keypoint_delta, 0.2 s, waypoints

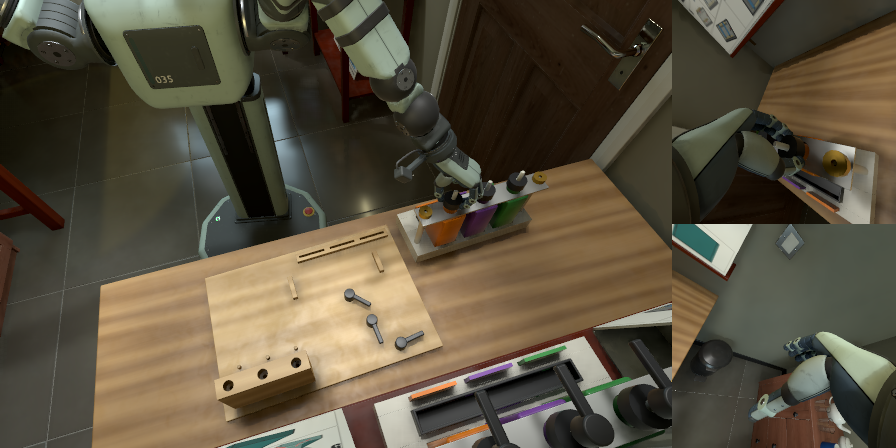R -629 297 293, 1 100 -1, -22 0 -98, 81, tips 13 -10 103, 18 89 104, 3 90 105, -11 90 102. L 201 591 426, 0 100 0, -95 0 30, 28, tips 13 -20 104, 20 -60 105, 6 -61 105, -8 -34 52. Base. Camera 1536, -3 84 54, 100 3 0

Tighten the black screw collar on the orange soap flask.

R499501499 L500499499517501506480501497t500491498i499505499m500506498r500500498 B500500500
